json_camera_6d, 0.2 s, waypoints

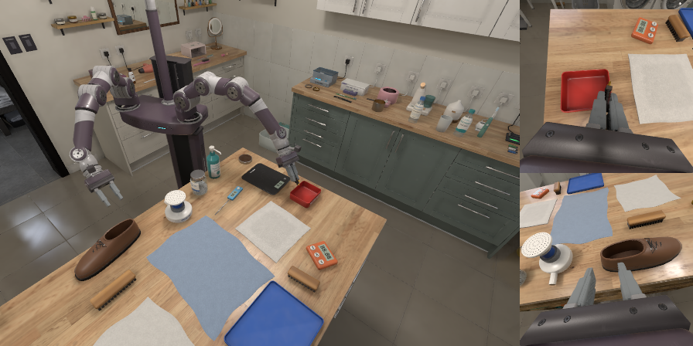R -594 112 1092, 57 82 5, -63 48 -61, 42. L 165 25 1277, 36 93 11, -82 37 -43, 9. Base. Camera 960, 3 -76 -65
{"right": {"position": [-0.594, 0.112, 1.092], "rotation": [0.526, -0.312, -0.792, -0.634, 0.476, -0.609], "gripper": 0.042}, "left": {"position": [0.165, 0.025, 1.277], "rotation": [0.442, -0.068, -0.894, -0.820, 0.374, -0.434], "gripper": 0.009}, "base": [0.000, 0.000, 0.000]}

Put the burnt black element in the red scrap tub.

{"right": {"position": [-0.594, 0.112, 1.092], "rotation": [0.526, -0.311, -0.792, -0.635, 0.476, -0.609], "gripper": 0.042}, "left": {"position": [0.201, 0.014, 1.292], "rotation": [0.513, -0.174, -0.841, -0.728, 0.432, -0.533], "gripper": 0.000}, "base": [0.000, 0.000, 0.000]}
